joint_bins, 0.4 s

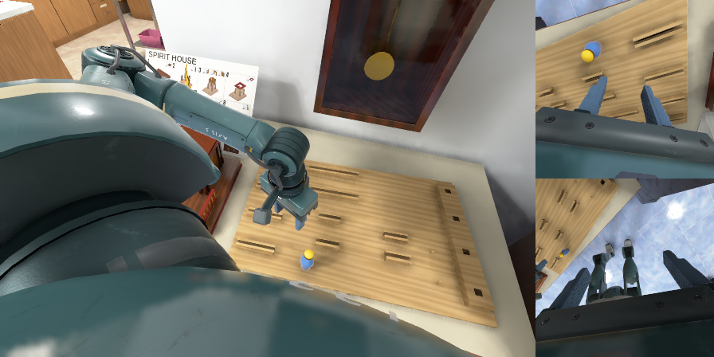R joints 126 44 -98 110 -60 97 -114, 382 -166 455, 0 0 -100, 0 -100 0, 110. L joints 62 72 -88 134 -120 76 -112, 322 262 151, 12 0 -99, -5 100 0, 52. Torso joints 464. Base. Head 49 49. Camera 81 59 629, 44 50 -75, 75 -66 0

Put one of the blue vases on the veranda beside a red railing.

128 128 128 128 128 128 128 255 130 105 128 137 125 143 129 121 128 128 128 128 128 128
